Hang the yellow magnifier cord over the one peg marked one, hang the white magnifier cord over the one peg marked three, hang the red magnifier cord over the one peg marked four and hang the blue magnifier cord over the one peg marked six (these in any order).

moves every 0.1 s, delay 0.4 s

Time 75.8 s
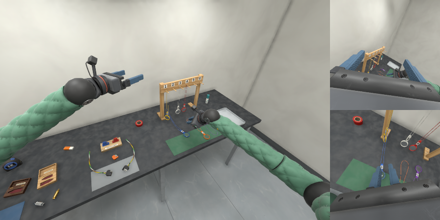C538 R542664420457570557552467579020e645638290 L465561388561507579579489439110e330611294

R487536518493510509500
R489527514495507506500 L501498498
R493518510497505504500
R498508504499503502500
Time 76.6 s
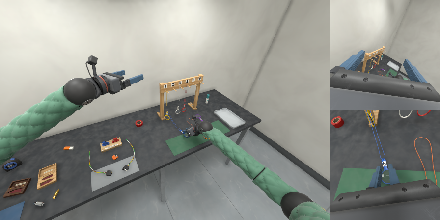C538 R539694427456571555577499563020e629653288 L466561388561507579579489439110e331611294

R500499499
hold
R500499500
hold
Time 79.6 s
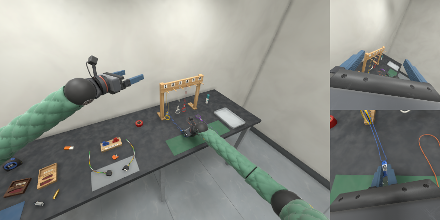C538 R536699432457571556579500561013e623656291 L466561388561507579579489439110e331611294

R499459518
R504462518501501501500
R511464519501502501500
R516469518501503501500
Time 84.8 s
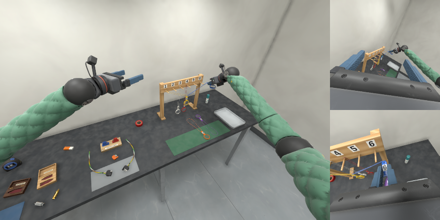C539 R586623485469566569591499542013e628614325 L465561387561507579579489439110e330611293

R501493500
R501495499
hold
hold
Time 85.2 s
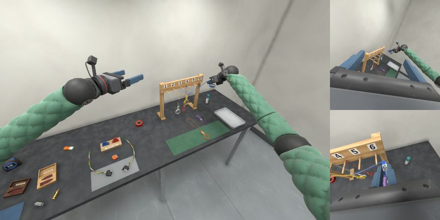C539 R585622487469566569591499542013e627612327 L465561387561507579579489439110e330611293

hold
hold
hold
hold
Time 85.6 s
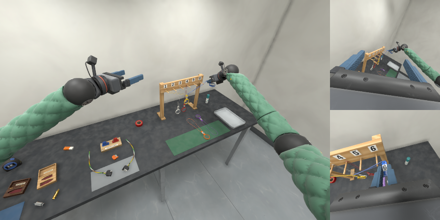C539 R585620487469566569591499542013e627612327 L465561387561507579579489439110e330611293

hold
hold
hold
hold
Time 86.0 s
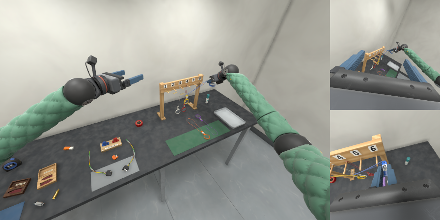C539 R585620487469566569591499542013e627612327 L465561387561507579579489439110e330611293

hold
hold
hold
hold
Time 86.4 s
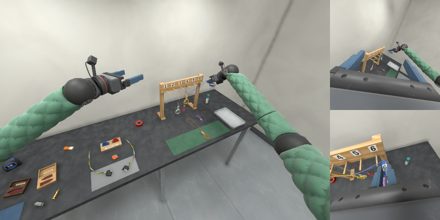C539 R585620487469566569591499542013e627612327 L465561387561507579579489439110e330611293

hold
hold
hold
hold
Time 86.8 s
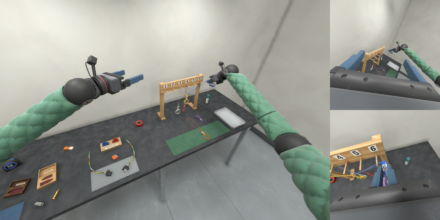C539 R585620487469566569591499542013e627612327 L465561387561507579579489439110e330611293

hold
R498498504
R496499509
R495500511
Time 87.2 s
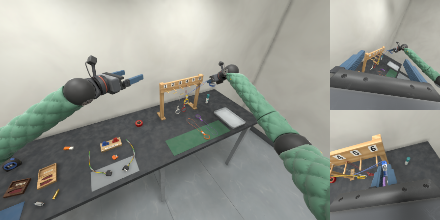C539 R585620487469566569591499542013e627612327 L465561387561507579579489439110e330611293

R497501510
R497502510
R499504509
R501508505
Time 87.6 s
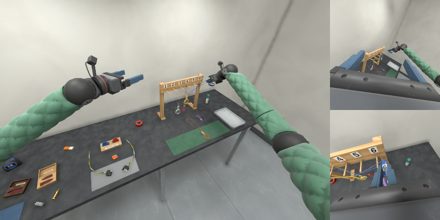C539 R584620489469566569591500542013e624611329 L465561387561507579579489439110e330611293

R503512501501500501500
R503515499502500501500
R502515498503500501500
R501516498503500501500e487511501
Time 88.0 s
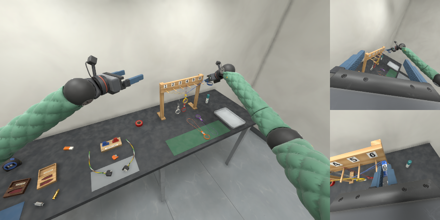C539 R583622494469566569591500542013e620608332 L466561387561507579579489439110e330611293

R501516498503501502500
R499516498503501502500
R499515498503500501500
R495511496504500502500
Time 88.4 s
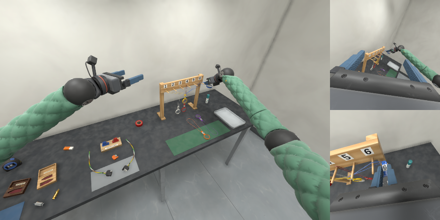C539 R583629495468564570591500542013e619612331 L466561387561507579579489439110e330611293

R491508494506500503500
R489506494506500503500
R489503495506500502500
R488502495506500502500
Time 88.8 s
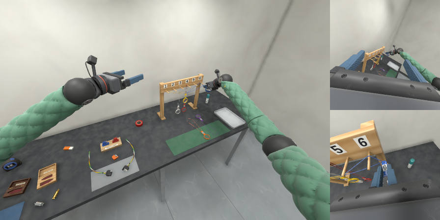C539 R583635495467560573591500541013e618617329 L466561387561507579579489439110e330611293

R488502495506500503500
R488502496506500503500
R488502496506500503500
R490501496505500503500
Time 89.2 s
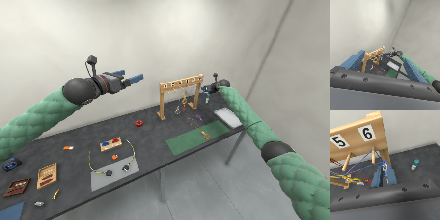C539 R578639493465553577591500541013e617624325 L466561387561507579579489439110e330611293

R492501496504500502500
R495499497
hold
hold
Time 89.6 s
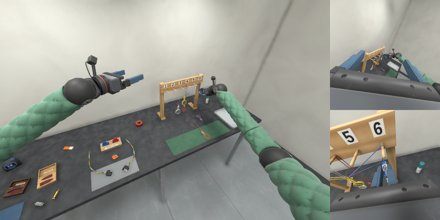C539 R573641492463544582591500541013e616629322 L466561387561507579579489439110e330611293

hold
hold
hold
hold
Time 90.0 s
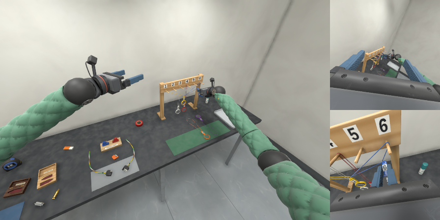C539 R570642492462541583591500541013e615631321 L466561387561507579579489439110e330611293

hold
hold
hold
hold
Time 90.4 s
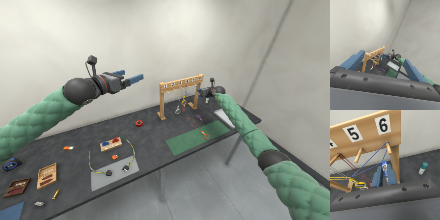C539 R570642492462541583591500541013e615631321 L466561387561507579579489439110e330611293

hold
hold
hold
hold
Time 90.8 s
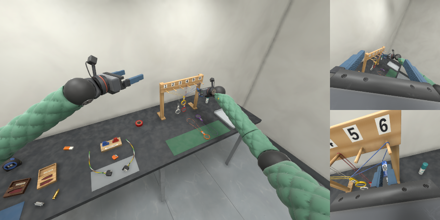C539 R570642492462541583591500541013e615631321 L466561387561507579579489439110e330611293

hold
hold
R501498498501500500532
hold
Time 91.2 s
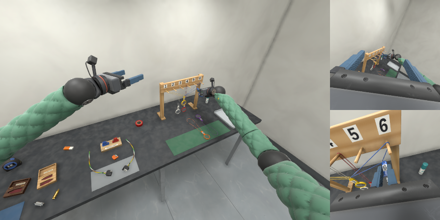C539 R570642492462541583591500541013e615631321 L466561387561507579579489439110e330611293

hold
hold
hold
R504497494498500500500
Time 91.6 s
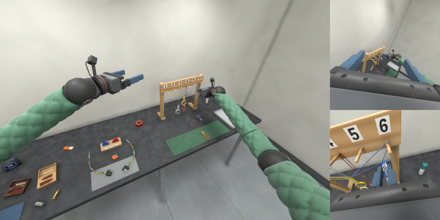C539 R570642492462540584591499541014e615632321 L466561387561507579579489439110e330611293

R509495486497500499500
R515493478496500498500
R520492471494500497500
R523490467492499497500
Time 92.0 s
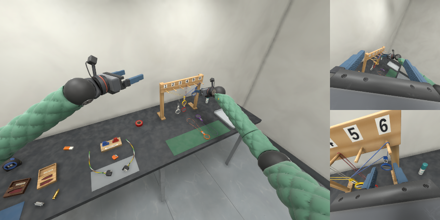C539 R570642491462541583591499541045e615632321 L466561387561507579579489439110e330611293

R524490465492499497500
R523491466492500497500
R522492468492500497500
R518493474494500497500
